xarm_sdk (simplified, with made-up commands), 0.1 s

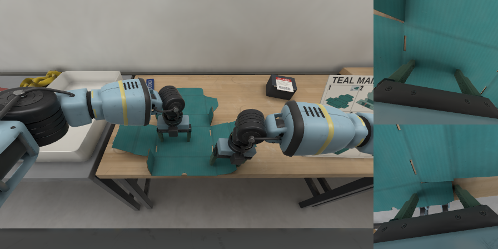R 422 -142 818, 0 12 -99, 0 -99 -12, 90. L 529 47 815, 1 0 -100, 1 -100 0, 99. Base. Head 0 50. Camera 185 0 1317, 64 0 -77, 0 -100 0
right.set_servo_cartesian([422.0, -142.0, 818.4, -173.3, 0.2, -0.1])
right.set_gripper_position(699)
left.set_servo_cartesian([529.5, 47.5, 814.8, 180.0, -0.3, 0.6])
left.set_gripper_position(768)
base.move(0.0, 0.0, 0.0)
head.move(0.0, 50.0)

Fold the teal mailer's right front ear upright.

right.set_servo_cartesian([423.0, -138.3, 824.2, -166.8, 0.2, -0.1])
right.set_gripper_position(696)
left.set_servo_cartesian([528.8, 48.4, 804.9, 180.0, -0.1, 0.7])
left.set_gripper_position(771)
base.move(0.0, -0.2, 0.0)
